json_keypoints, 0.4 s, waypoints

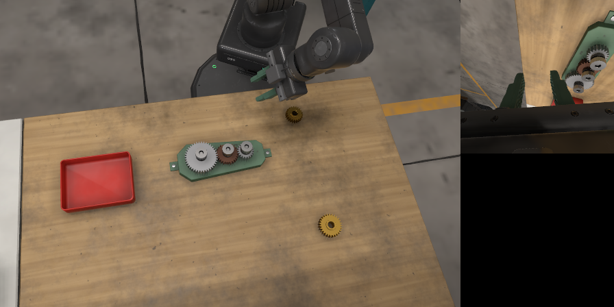R 457 62 165, 4 -52 -85, 79 53 -29, 37. Base. Camera 952 85 929, -38 -5 -92, -29 96 7
{"arm": {"points": [452.7, 124.5, 267.6, 434.7, 46.6, 173.7, 479.9, 77.1, 157.1]}, "base": [0.0, 0.0, 0.000]}

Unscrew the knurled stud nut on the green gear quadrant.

{"arm": {"points": [499.4, 96.6, 270.2, 468.3, 52.5, 159.7, 522.1, 56.4, 156.2]}, "base": [0.0, -0.2, 0.000]}
